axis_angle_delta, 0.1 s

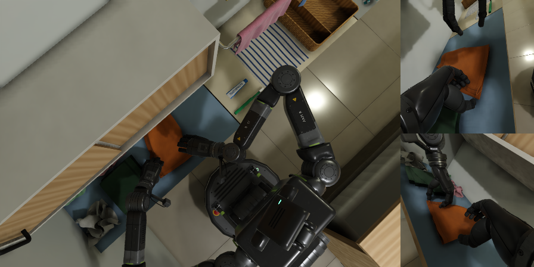R 438 42 99, 31 21 -93, 78 50 38, 50, tips 15 14 125, 21 79 125, 4 79 125, -13 80 122, -28 81 110. L 472 199 16, 3 -5 -100, -49 87 -6, 42, tips 15 -19 124, 21 -76 125, 4 -75 125, -12 -74 122, -28 -75 109. Base. Camera 361 56 1179, 8 -9 -99, -71 -70 0

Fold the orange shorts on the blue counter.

right position: 0.0 0.0 0.0; gripper: 5.0; thumb: 0.0 0.0 0.0; index: 0.0 0.0 0.0; middle: 0.0 0.1 0.0; ring: 0.0 0.0 0.0; little: 0.0 0.0 0.0
left position: 0.0 -0.1 -0.2; rotation: -0.87 -0.47 -0.10 0.3; gripper: 1.6; thumb: 0.1 -2.1 -0.5; index: 0.0 1.1 -0.2; middle: 0.0 0.5 -0.1; ring: 0.0 0.3 0.0; little: 0.0 0.3 0.0
base: 0.0 0.0 0.0
